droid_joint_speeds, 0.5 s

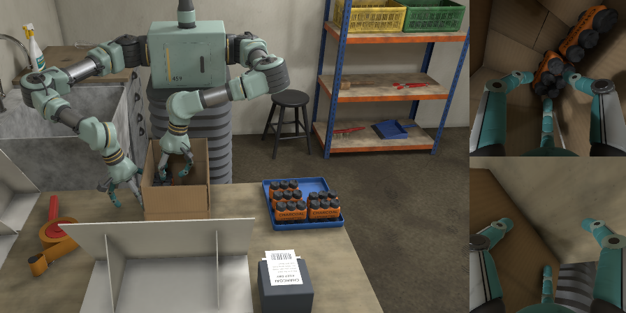R joints 85 45 -103 103 -106 69 7, 487 -171 899, 1 31 -95, -88 -46 -16, 120, tips 0 -68 146, 58 34 147, -59 34 147. L joints 97 11 -106 103 -107 72 39, 437 -66 961, 0 -22 -98, 85 -51 12, 57, tips 0 37 147, 30 -17 147, -32 -19 147. Torso joints 410. Base. Camera 1539 58 1695, -85 7 -53, 7 100 0

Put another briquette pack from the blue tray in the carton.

[0.00, 0.00, 0.00, 0.00, 0.00, 0.00, 0.00, 0.15, 0.000, 0.000, 0.000, 0.000, 0.000, 0.000, 0.001, -0.002, -0.001, 0.41, 0.10, 0.17, -0.02, 0.33, 0.40, -0.15, 0.63, 0.000, -0.003, 0.000, 0.000, 0.000, 0.000, 0.003, 0.002, 0.000, 0.000, 0.000, 0.000, 0.000]
